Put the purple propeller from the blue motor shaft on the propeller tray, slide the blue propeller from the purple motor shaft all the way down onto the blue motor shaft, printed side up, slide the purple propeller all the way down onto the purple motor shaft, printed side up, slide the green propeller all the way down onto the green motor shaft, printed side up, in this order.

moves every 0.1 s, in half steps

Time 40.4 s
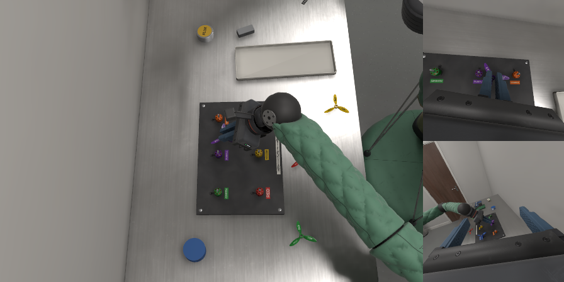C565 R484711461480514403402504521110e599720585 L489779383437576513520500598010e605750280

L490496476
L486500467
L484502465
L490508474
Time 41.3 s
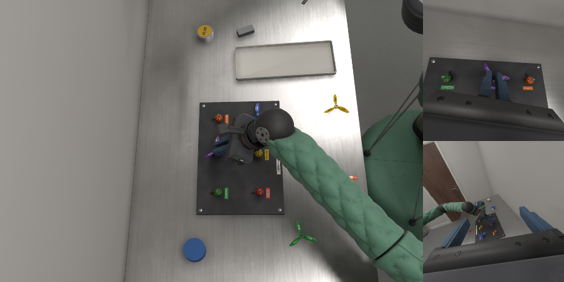C565 R484711461480514403402504521110e599720585 L485781375437576513520500598010e607752278

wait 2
L502498500
L502500500
L504502501
hold
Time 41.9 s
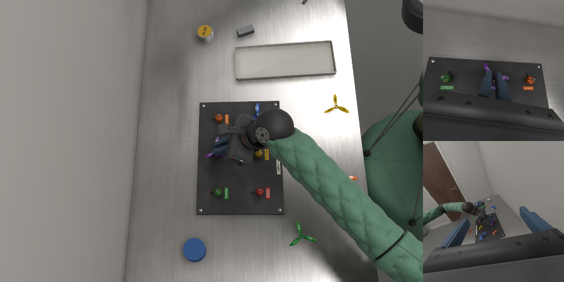C565 R484711461480514403402504521110e599720585 L485782375437576513520500598010e607752278

L502500498
L502500498
L502502500
L502502500
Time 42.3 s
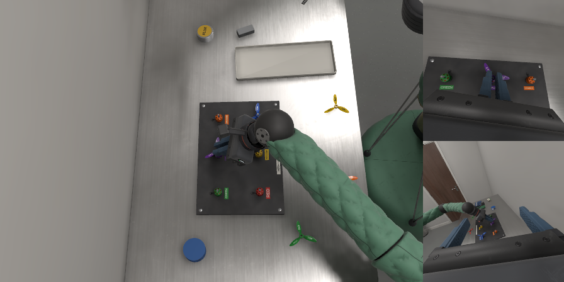C565 R484711461480514403402504521110e599720585 L485783375437576513520500598010e607753278

L502502500
L504502501
L504504501
L502504500
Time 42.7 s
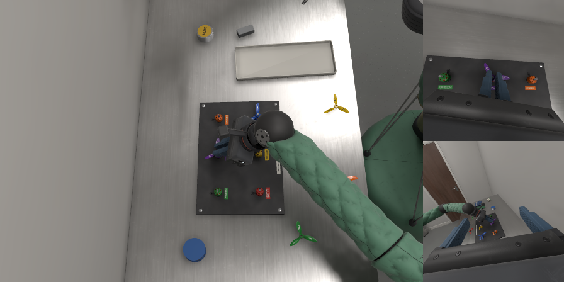C565 R484711461480514403402504521110e599720585 L485784375437576513520500598010e608754278

L502504500
L502502500
L504502501
hold
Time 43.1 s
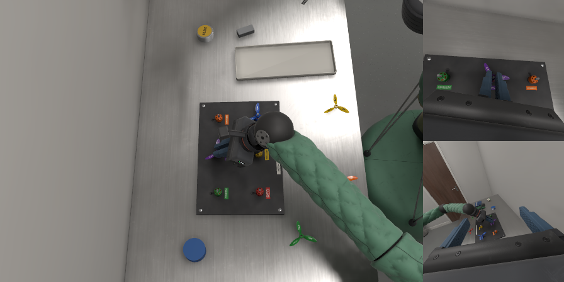C565 R484711461480514403402504521110e599720585 L485785375436576513520500598010e608754278

hold
L502498500500500500513
L502496500
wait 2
L504496499
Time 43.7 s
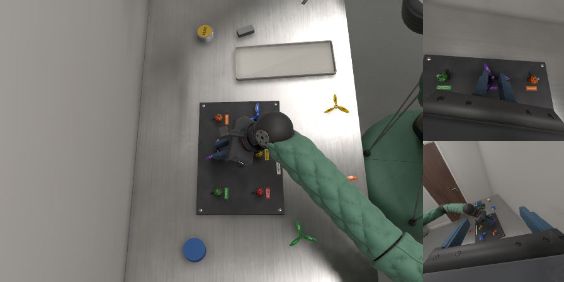C565 R484711461480514403402504521110e599720585 L484785375437576513520500598023e607754278

hold
hold
hold
L502488500
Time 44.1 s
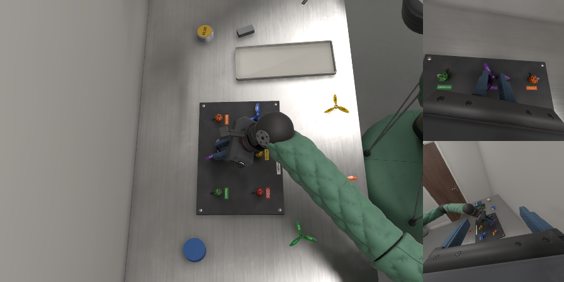C565 R484711461480514403402504521110e599720585 L485785375437576513520500598023e608754277

L502480500
L504476501
L506472499
L515466486
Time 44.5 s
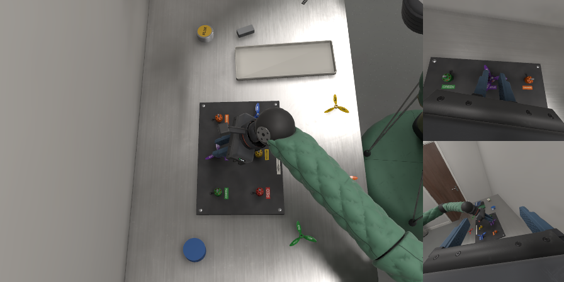C565 R484711461480514403402504521110e599720585 L485780374437576513520500598023e608752277

L528466468500498500505
L546474447500496500500
L563484432500494498504e554494447
L571490421502494498500e566498438
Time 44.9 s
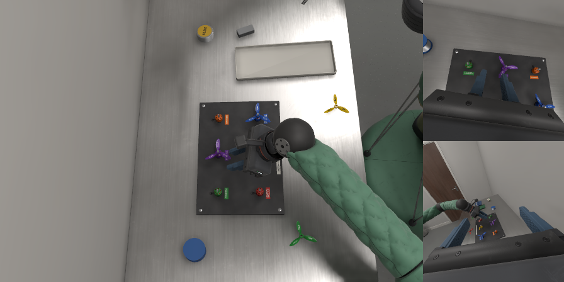C565 R484711461480514403402504521110e599720585 L496775362437577511517500599031e617749268

L571494421500494500505
L570500423500492498500
L570498423500492498504
L571498421500492498500
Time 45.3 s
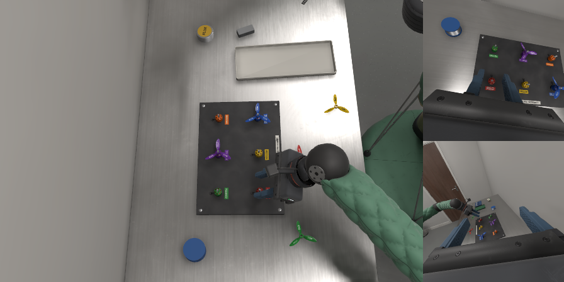C565 R484711461480514403402504521110e599720585 L511775345436577507511500599040e634750255

L571498421500492498505e575498454
L573500419500492498500
L570502425500494498500
L565514428498496498500
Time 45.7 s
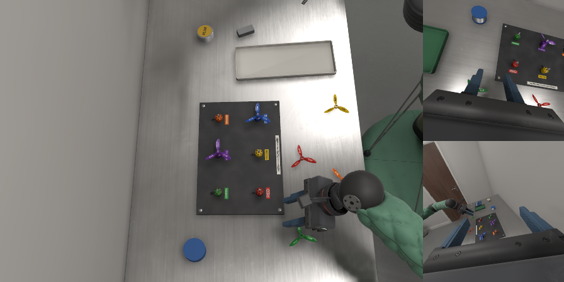C565 R485711461480514403402504521110e599719585 L527776327437577504506499600045e653751244

L558520433498496498500
L541528454500496500500e550518480
Re490504498 L525530476e526516490
L512520490
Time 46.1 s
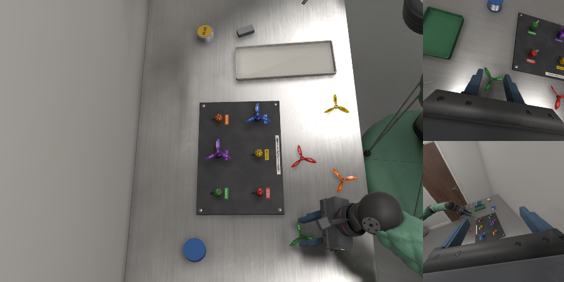C565 R484711461480514403402504521110e599721585 L534782319437578503504500600045e666755239

hold
hold
hold
hold
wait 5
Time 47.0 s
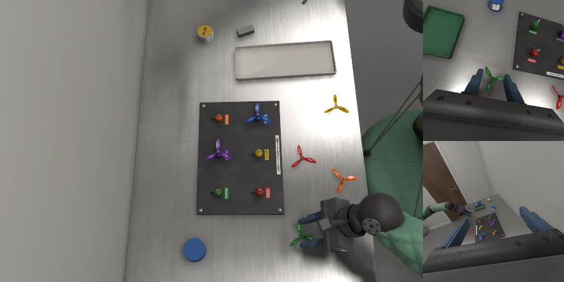C565 R484711461480514403402504521110e599720585 L534783319437578503504500600045e666755239

hold
hold
L499508504500500500494
L499518506
L499526506500502500500
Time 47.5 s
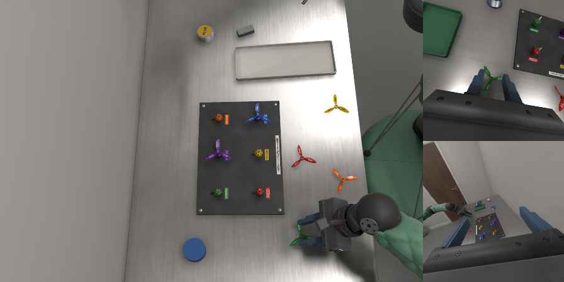C565 R484711461480514403402504521110e599720585 L534786320437578503504500600039e666756239

L502526502500502500494
L502522500
L504516501500500500494
L504508501
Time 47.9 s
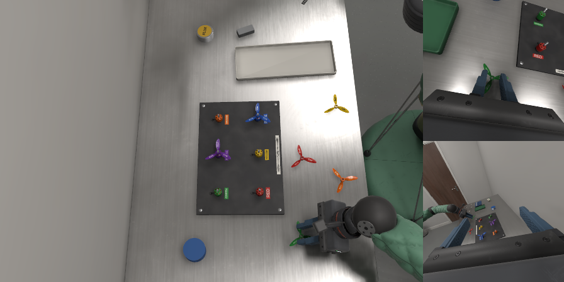C565 R484711461480514403402504521110e599720585 L534791320437578503505500600027e666760239

L502502500500500500496
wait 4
L502496498
hold
L504496499
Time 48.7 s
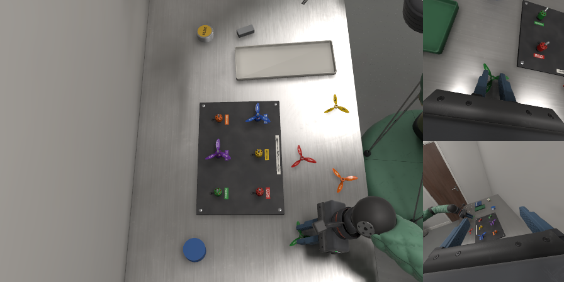C565 R484711461480514403402504521110e599720585 L533791320438578503505500600023e666760239

hold
hold
L502498500
L502498500500500500494
hold
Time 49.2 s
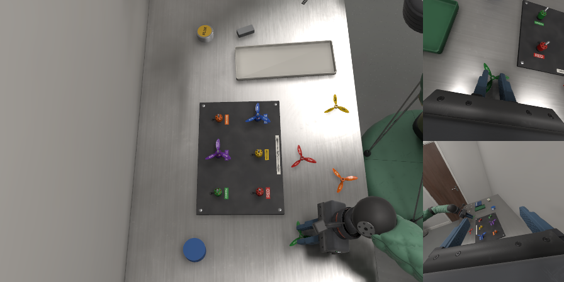C565 R484711461480514403402504521110e599720585 L534791320438578503505500600018e666760239

L502496500500500500494
hold
L502498498500500500496
hold
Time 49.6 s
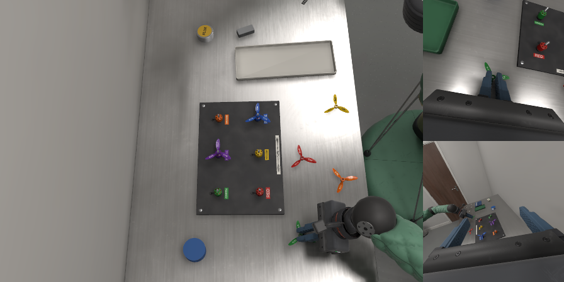C565 R484711461480514403402504521110e599720585 L533791320438578503505500600010e666760239

hold
hold
L504498501500500502497
hold
hold
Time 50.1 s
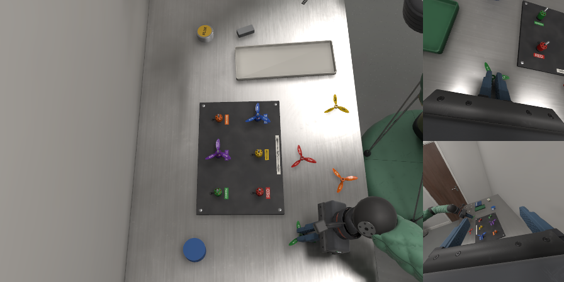C565 R484711461480514403402504521110e599720585 L534791320437578503505500600010e666760239

hold
L502490500
L502480500
L502472500
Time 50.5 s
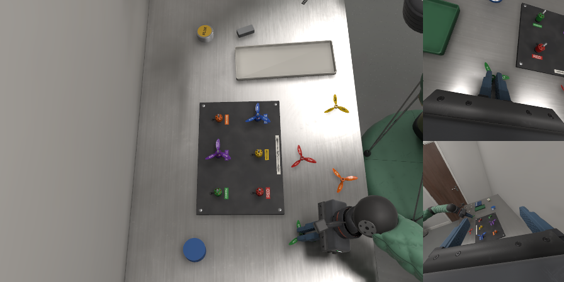C565 R484711461480514403402504521110e599720585 L534789320437578503505500600010e666759239

L502468500e492478501
L497458504
L486448510
L463450526
